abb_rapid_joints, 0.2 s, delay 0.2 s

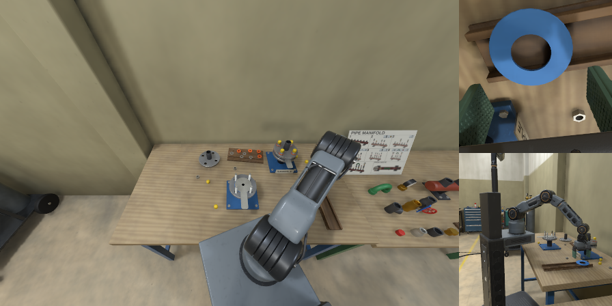R joints 63 58 76 1 46 48, 309 -490 886, 0 1 -100, -93 37 0, 94. Torso joints 583. Base. Head -21 48. Camera 14 138 1610, 63 -24 -74, -36 -93 0
MoveAbsJ [63.2,57.9,76.5,0.5,45.8,47.9], vmax, fine, tool0;
g_MoveTo 94.0;
Set_torso [583.5];
Set_base [0.0,0.0,0.0];
Set_head [-20.9,47.7];

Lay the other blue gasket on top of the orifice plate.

MoveAbsJ [63.8,59.9,74.1,0.5,46.2,47.2], vmax, fine, tool0;
